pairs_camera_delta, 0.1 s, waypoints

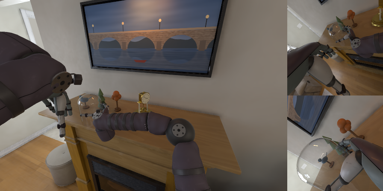R -332 88 757, -88 -18 43, 47 -33 82, 114, tips 16 -38 128, 21 116 136, 4 117 135, -13 115 133, -28 112 117. L -273 93 410, 0 93 38, 41 34 -85, 114, tips 15 24 137, 21 -109 141, 4 -109 141, -13 -110 136, -28 -111 118. Camera 461, 0 -93 -38

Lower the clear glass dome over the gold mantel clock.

R: position x=+0 y=+0 z=+0 rotation rx=+0.0 ry=+0.7 rz=+0.5 thumb thumb_x=+0 thumb_y=+1 thumb_z=+1 index index_x=+0 index_y=-3 index_z=+2 middle middle_x=+0 middle_y=-2 middle_z=+1 ring ring_x=+0 ring_y=-1 ring_z=+0 little little_x=+0 little_y=+0 little_z=-1 | L: position x=+0 y=+0 z=+1 rotation rx=+0.1 ry=+0.0 rz=+0.0
